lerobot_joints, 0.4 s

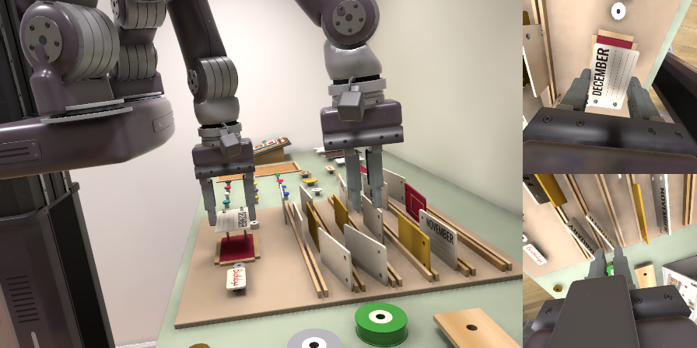R joints 21 16 57 69 0 36 -99, 436 -331 119, 1 0 -100, 98 -20 1, 14. L joints -62 55 -2 104 1 23 150, 254 -180 72, -1 0 -100, -100 3 1, 55. Torso joints 751. Base. Camera 275 -832 292, 5 97 -23, 99 -9 -12
{"right_j1.pos": 20.7, "right_j2.pos": 16.2, "right_j3.pos": 57.4, "right_j4.pos": 69.3, "right_j5.pos": 0.5, "right_j6.pos": 36.2, "right_j7.pos": -99.3, "right_grip.pos": 15, "left_j1.pos": -62.2, "left_j2.pos": 55.3, "left_j3.pos": -2.0, "left_j4.pos": 103.6, "left_j5.pos": 0.5, "left_j6.pos": 23.4, "left_j7.pos": 150.2, "left_grip.pos": 59, "t1.pos": 751.2, "forward.pos": 0.0, "left.pos": 0.0, "turn_left.pos": 0.0}

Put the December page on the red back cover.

{"right_j1.pos": 20.7, "right_j2.pos": 16.2, "right_j3.pos": 57.4, "right_j4.pos": 69.3, "right_j5.pos": 0.5, "right_j6.pos": 36.2, "right_j7.pos": -99.3, "right_grip.pos": 15, "left_j1.pos": -62.2, "left_j2.pos": 60.9, "left_j3.pos": -0.2, "left_j4.pos": 100.0, "left_j5.pos": 0.7, "left_j6.pos": 19.5, "left_j7.pos": 150.0, "left_grip.pos": 55, "t1.pos": 751.3, "forward.pos": -0.1, "left.pos": 0.1, "turn_left.pos": 0.0}
